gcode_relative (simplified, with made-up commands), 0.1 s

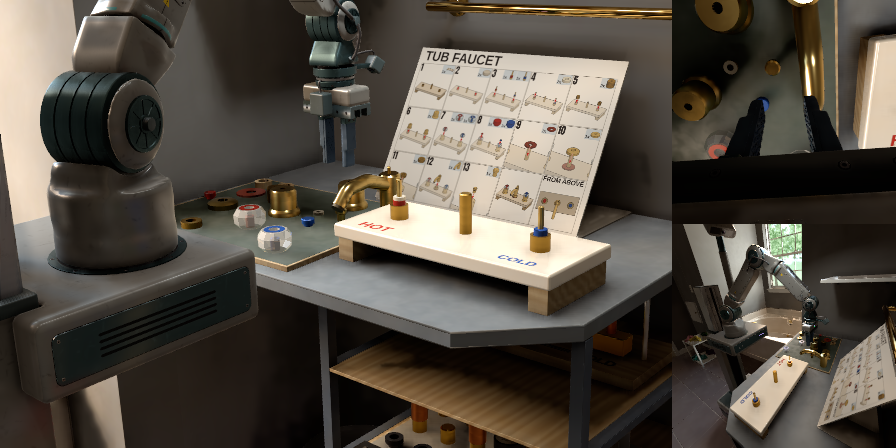R 576 115 125, 0 0 -100, -4 -100 0, 35. Base. Camera -558 -961 496, 69 66 -30, 68 -73 -4

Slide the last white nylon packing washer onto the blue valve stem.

G91 G1 X4.4 Y17.3 Z-11.9 A-0.2 B0.0 C-0.1 S34.8
